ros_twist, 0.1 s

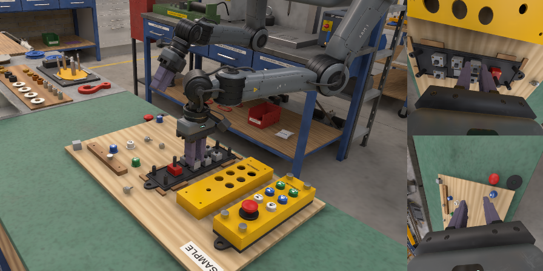R 431 -251 148, 54 -1 -84, -78 -39 -49, 38. L 509 85 61, 0 0 -100, 99 11 0, 23. Base. Camera 986 750 565, -53 -71 -47, -81 58 5

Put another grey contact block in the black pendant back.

right_twist: {linear: {x: 0.000, y: 0.000, z: 0.000}, angular: {x: 0.00, y: 0.00, z: 0.00}}
right_gripper: {position: 0.038}
left_twist: {linear: {x: 0.000, y: -0.001, z: -0.018}, angular: {x: 0.00, y: 0.00, z: 0.00}}
left_gripper: {position: 0.000}
cmd_vel: {linear: {x: 0.000, y: 0.000}, angular: {z: 0.00}}
